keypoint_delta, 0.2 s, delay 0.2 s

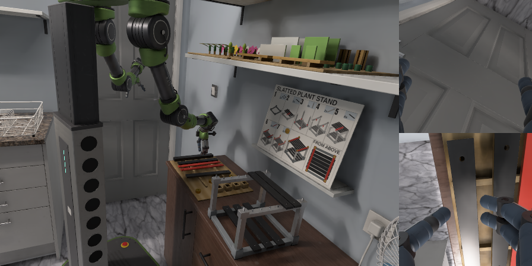R 63 607 1461, 0 100 0, 40 0 -91, 36, tips 0 -27 145, 12 26 146, -12 26 146. L -470 361 1948, 1 88 48, -74 33 -59, 126, tips 0 75 145, 12 -74 147, -12 -74 147. Base. Camera 1471, 3 32 95, 100 -8 0

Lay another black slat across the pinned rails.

R501512498499499504503499496t500500500i500500500m500500500 L500500500500500499500500499 B500500500
